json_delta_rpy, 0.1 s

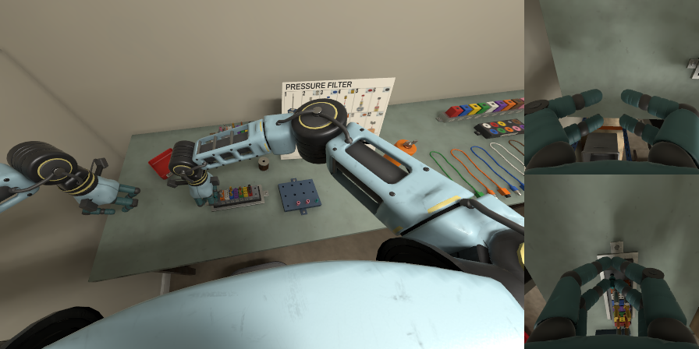R 400 119 66, 0 0 -100, 100 -10 0, 0, tips 19 -7 131, 19 6 130, -19 11 131, -19 -9 131. L 382 351 137, 0 0 -100, 0 -100 0, 20, tips 19 18 109, 19 -18 109, -19 -18 109, -19 18 109. Base. Head -11 58. Camera 121 -10 623, 52 -10 -85, -19 -98 0

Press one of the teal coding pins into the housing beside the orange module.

{"right": {"position": {"x": 0.0, "y": 0.0, "z": -1.1}}}
